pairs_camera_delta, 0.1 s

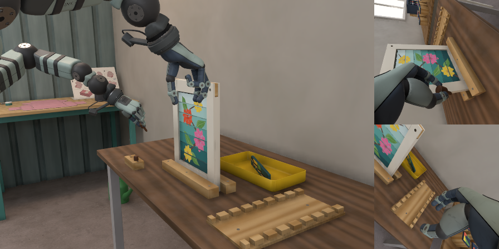R -1 -56 680, 3 98 21, 87 -13 47, 40, tips 13 13 104, 20 65 106, 5 66 105, -8 34 55. L -165 -1 1157, 45 72 53, -74 -3 67, 4, tips 13 -29 104, 14 -54 105, 5 -38 53, -8 -36 47. Base. Camera 422, -3 -98 -21

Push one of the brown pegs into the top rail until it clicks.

R: position x=+0 y=+0 z=+0 grip=+1 thumb thumb_x=+0 thumb_y=-1 thumb_z=+0 index index_x=+0 index_y=+1 index_z=+0 middle middle_x=+0 middle_y=+0 middle_z=+1 ring ring_x=+0 ring_y=+0 ring_z=+0 | L: position x=+19 y=-18 z=-35 rotation rx=+6.8 ry=+3.7 rz=-6.1 grip=-4 thumb thumb_x=+1 thumb_y=-12 thumb_z=-4 index index_x=+2 index_y=+13 index_z=-4 middle middle_x=+0 middle_y=+0 middle_z=+0 ring ring_x=+0 ring_y=+0 ring_z=+0 | base forward=+0 left=+0 turn_left=+0.0
